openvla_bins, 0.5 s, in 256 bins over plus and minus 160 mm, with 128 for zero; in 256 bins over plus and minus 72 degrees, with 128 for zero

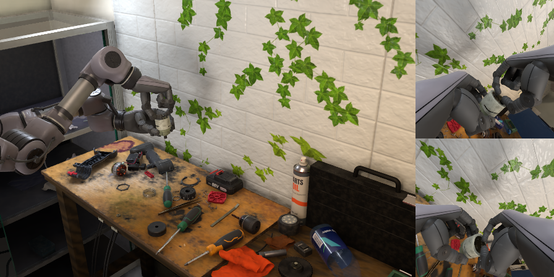R -120 -58 1263, 32 93 19, 80 -38 46, 1, tips 15 34 109, 22 55 110, 5 45 63, -12 43 56, -28 40 51. L -127 -30 1287, 63 43 -65, -78 36 -52, 33, tips 15 -21 124, 23 -72 125, 5 -65 125, -12 -43 56, -28 -40 51. Base. Camera 1462, -3 -90 -43

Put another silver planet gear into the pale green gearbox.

128 129 129 134 94 134 0 128 128 128 128 128 128 128 128 128 128 128 128 128 128 128 128 128 128 128 128 128 47 128 128 128 128 128 128 128 128 128 128 128 128 128 128 128 128 128 128
